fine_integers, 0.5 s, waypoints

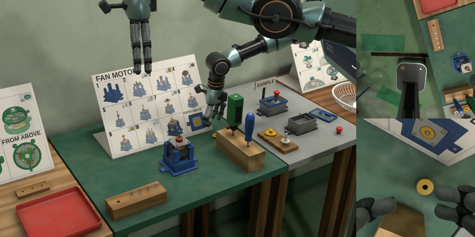R 323 -479 72, 2 -2 -100, -64 -77 0, 40, tips 0 -29 130, 12 27 131, -12 28 131. L 638 -15 545, 0 -1 -100, 1 -100 1, 126, tips 0 75 145, 12 -74 147, -12 -74 147. Base. Camera 744 1022 964, -17 -85 -49, -98 18 1
32251,-47880,7161,29500,-10591,420,3993,0,-2933,12974,1152,2748,13051,-1151,2791,13092,63776,-1472,54523,31352,193,62,12610,0,7511,14546,1151,-7405,14655,-1151,-7405,14655,0,0,0

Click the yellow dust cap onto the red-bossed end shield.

30752,-48008,4065,29003,-12060,-76,3955,0,-3006,12930,1151,2686,13048,-1152,2825,13065,63758,-1458,54529,31356,193,63,12610,0,7514,14544,1152,-7408,14653,-1151,-7408,14653,-3,0,-3
